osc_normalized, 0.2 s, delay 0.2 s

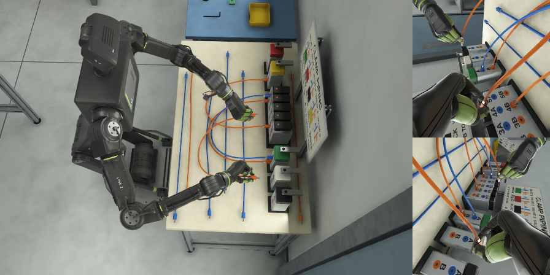R 589 -294 165, 80 -11 -58, 14 99 0, 1, tips 15 36 124, 16 59 125, 7 45 62, -10 43 56, -22 42 50. L 589 -10 164, 80 11 -59, -13 99 2, 0, tips 15 -36 124, 16 -59 125, 7 -44 63, -10 -43 56, -22 -42 51. Base. Camera 449 -786 1607, -3 42 -91, 100 4 -1

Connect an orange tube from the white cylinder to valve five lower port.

[0.096, 0.025, -0.182, -0.007, -0.009, 0.035, 1.00, -0.004, -0.066, 0.030, -0.010, 0.057, 0.034, 0.000, 0.000, 0.000, 0.000, 0.000, 0.000, 0.000, 0.000, 0.000, 0.092, -0.044, -0.167, 0.000, -0.015, -0.033, 1.00, 0.000, 0.000, 0.000, 0.000, 0.000, 0.000, 0.000, 0.000, 0.000, 0.000, 0.000, 0.000, 0.000, 0.000, 0.000, 0.000, 0.000, 0.000]
